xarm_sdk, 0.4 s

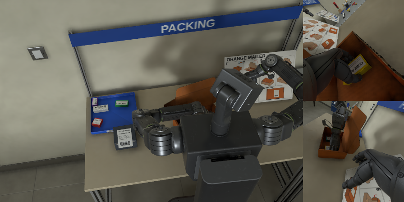R 484 -300 195, -20 7 -98, 33 94 0, 70, tips 12 -2 105, 18 80 105, 3 81 106, -10 81 103, -23 80 90. L 385 -96 20, 0 0 -100, -26 97 0, 39, tips 13 -15 104, 18 -66 105, 3 -67 105, -10 -66 102, -23 -65 91. Base. Camera -503 255 1327, 65 -2 -76, -9 -99 -5
right.set_servo_cartesian([484.2, -299.8, 195.3, 180.0, -12.3, 160.8])
right.set_gripper_position(737)
right.move_thumb(12.2, -2.0, 104.8)
right.move_index(18.0, 80.2, 105.5)
right.move_middle(3.2, 80.8, 105.5)
right.move_ring(-10.5, 80.7, 102.6)
right.move_little(-22.9, 79.9, 89.8)
left.set_servo_cartesian([384.5, -96.2, 19.6, -179.9, -0.3, -164.8])
left.set_gripper_position(413)
left.move_thumb(13.3, -14.6, 104.4)
left.move_index(17.9, -66.1, 105.2)
left.move_middle(3.3, -66.6, 105.0)
left.move_ring(-9.9, -66.1, 101.8)
left.move_little(-22.9, -65.4, 91.3)
base.move(0.0, 0.0, 0.0)

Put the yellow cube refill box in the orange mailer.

right.set_servo_cartesian([484.2, -300.8, 194.9, 179.9, -12.4, 160.8])
right.set_gripper_position(735)
right.move_thumb(12.3, -1.9, 104.8)
right.move_index(18.0, 80.4, 105.4)
right.move_middle(3.3, 80.4, 105.5)
right.move_ring(-10.4, 80.9, 102.5)
right.move_little(-23.5, 81.4, 89.2)
left.set_servo_cartesian([384.5, -96.3, 17.6, -179.8, -0.1, -164.8])
left.set_gripper_position(460)
left.move_thumb(13.2, -12.2, 104.7)
left.move_index(17.9, -68.9, 105.4)
left.move_middle(3.3, -69.1, 105.1)
left.move_ring(-10.0, -68.6, 101.9)
left.move_little(-23.1, -67.7, 91.3)
base.move(0.0, -0.1, 0.0)
